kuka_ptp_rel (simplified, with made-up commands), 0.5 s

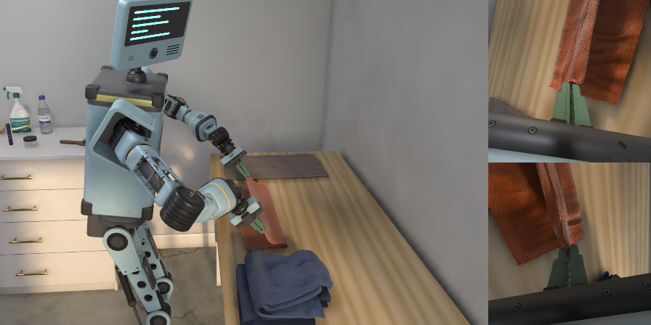R joints 65 59 -89 123 22 -58 -11, 437 -231 902, 62 13 -77, 78 1 63, 4. L joints 43 65 -64 118 -139 37 143, 437 246 901, 57 -39 -73, -79 0 -62, 3. Torso joints 515. Base. Camera 205 -1700 1772, 10 92 -38, 99 -11 1

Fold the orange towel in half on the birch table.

R: PTP_REL {A1 -8.28, A2 0.49, A3 -1.13, A4 1.48, A5 -17.31, A6 0.41, A7 8.04}
R: GRIP(0.0)
L: PTP_REL {A1 -16.20, A2 -0.80, A3 9.00, A4 1.73, A5 -17.07, A6 -4.58, A7 6.08}
L: GRIP(2.5)
